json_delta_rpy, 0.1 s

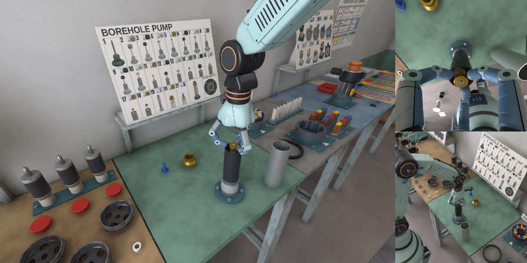R 384 -19 991, 0 -1 -100, -75 -66 0, 31, tips 0 -25 132, 20 9 132, -14 18 130. Base. Camera 75 307 1336, 70 -46 -55, -57 -82 -3

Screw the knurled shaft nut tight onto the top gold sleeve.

{"arm": {"position": {"x": 0.2, "y": -0.2, "z": -0.5}, "rotation": {"roll": -0.2, "pitch": 0.0, "yaw": 10.5}, "grip": 0.23, "thumb": {"thumb_x": 0.0, "thumb_y": 1.0, "thumb_z": -0.3}, "index": {"index_x": -1.7, "index_y": 0.1, "index_z": -0.1}, "middle": {"middle_x": 2.5, "middle_y": -1.3, "middle_z": -0.3}}}
